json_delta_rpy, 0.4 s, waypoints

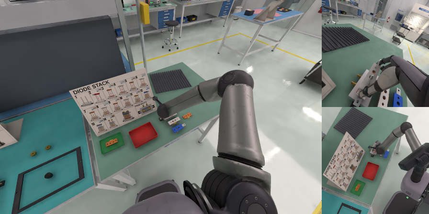R 529 -214 87, 46 9 -88, 20 -98 0, 56, tips 12 -8 104, 13 83 105, 6 38 53, -9 36 47. Base. Head -18 52. Camera 123 -25 671, 58 -19 -79, -31 -95 0

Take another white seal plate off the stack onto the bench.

{"arm": {"position": {"x": -0.1, "y": 0.4, "z": 12.0}, "grip": 0.50, "thumb": {"thumb_x": 1.0, "thumb_y": 16.2, "thumb_z": 2.8}, "index": {"index_x": 0.4, "index_y": -15.3, "index_z": 1.9}, "middle": {"middle_x": 0.0, "middle_y": 0.0, "middle_z": -0.1}, "ring": {"ring_x": 0.0, "ring_y": 0.2, "ring_z": -0.3}}, "head": {"pan": 0.0, "tilt": -0.2}}
